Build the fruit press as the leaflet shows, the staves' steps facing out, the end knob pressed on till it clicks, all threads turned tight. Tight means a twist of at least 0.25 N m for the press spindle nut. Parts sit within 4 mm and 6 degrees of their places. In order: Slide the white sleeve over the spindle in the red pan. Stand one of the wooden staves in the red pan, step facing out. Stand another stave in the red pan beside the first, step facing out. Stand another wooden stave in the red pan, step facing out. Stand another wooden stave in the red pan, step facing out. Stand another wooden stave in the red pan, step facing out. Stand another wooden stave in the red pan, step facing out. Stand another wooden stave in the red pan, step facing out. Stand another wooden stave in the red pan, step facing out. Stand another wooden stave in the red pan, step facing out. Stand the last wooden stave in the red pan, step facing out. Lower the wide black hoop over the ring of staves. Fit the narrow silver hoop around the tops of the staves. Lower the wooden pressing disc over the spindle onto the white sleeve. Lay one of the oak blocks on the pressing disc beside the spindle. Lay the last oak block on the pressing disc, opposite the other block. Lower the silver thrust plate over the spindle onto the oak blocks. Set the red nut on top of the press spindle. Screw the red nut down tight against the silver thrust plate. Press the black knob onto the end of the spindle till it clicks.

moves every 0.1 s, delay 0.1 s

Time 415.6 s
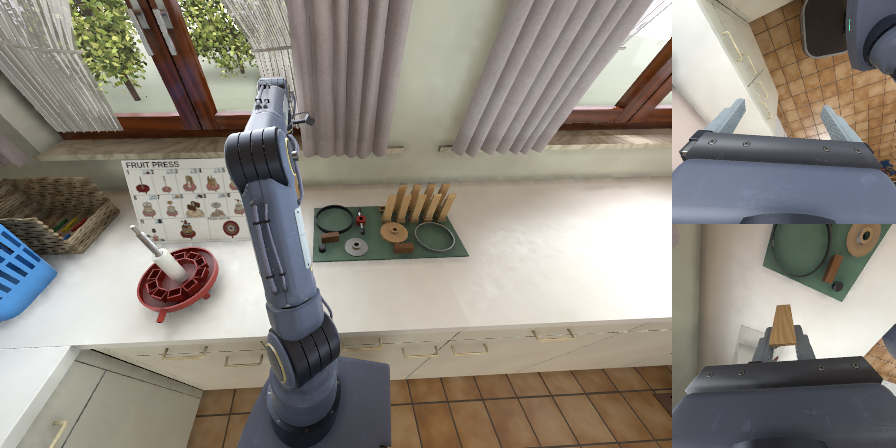C546 R461602408501600501558500419027e472546330 L377572207500600500592500461110e440538169 E418546

R465496484500443500500
R464497482500443500500
R468497482500447500500
R481498489500467500500
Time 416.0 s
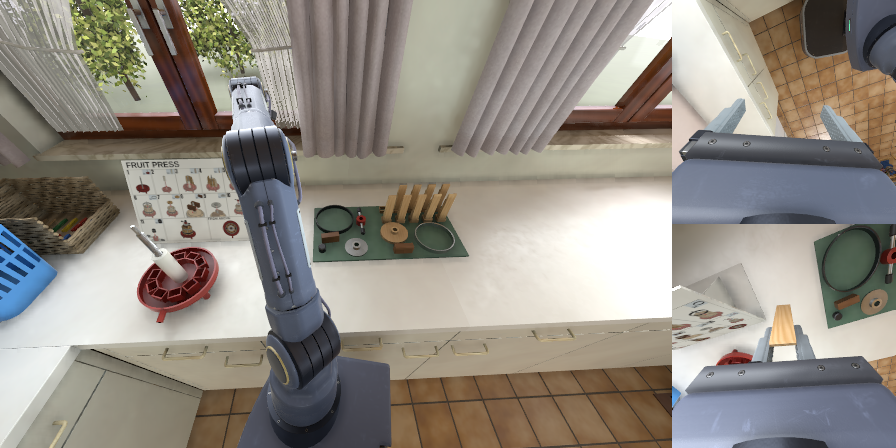C546 R446601402500600501600500491027e472544327 L377572207500600500592500461110e440538169 E418546

hold
hold
R501499499500500500500
R498499497500496500500
